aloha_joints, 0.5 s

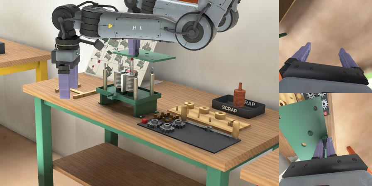R joints 1 1 23 100 8 -101 8, 400 -413 279, 1 2 -100, 64 77 2, 13. L joints 20 -4 -12 76 3 -96 10, 536 139 281, 0 0 -100, 0 100 0, 94. Torso joints 744. Camera 230 1414 673, 8 -95 -29, -100 -9 2
[0.341, -0.070, -0.213, 1.333, 0.050, -1.680, 0.175, 1.00, 0.012, 0.017, 0.408, 1.744, 0.146, -1.762, 0.139, 0.14, 0.744]

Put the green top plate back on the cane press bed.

[0.341, -0.071, -0.212, 1.332, 0.050, -1.680, 0.174, 1.00, 0.246, 0.135, 0.470, 1.377, 0.116, -1.654, 0.089, 0.00, 0.744]
